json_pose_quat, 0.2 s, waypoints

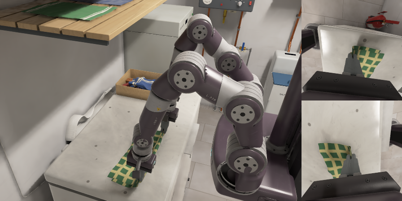R 380 -117 61, 7 5 -100, -100 2 -7, 3. L 388 177 61, 7 -8 -99, 100 -3 7, 2. Base. Camera 162 770 812, 26 -80 -54, -95 -32 2
{"right": {"position": [0.380, -0.117, 0.061], "rotation": [0.042, -0.701, 0.712, -0.008], "gripper": 0.003}, "left": {"position": [0.388, 0.177, 0.061], "rotation": [0.052, 0.716, 0.696, 0.000], "gripper": 0.002}, "base": [0.000, 0.000, 0.000]}

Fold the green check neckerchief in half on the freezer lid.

{"right": {"position": [0.365, -0.117, 0.048], "rotation": [0.032, -0.701, 0.712, 0.001], "gripper": 0.005}, "left": {"position": [0.372, 0.178, 0.046], "rotation": [0.042, 0.716, 0.697, -0.008], "gripper": 0.000}}
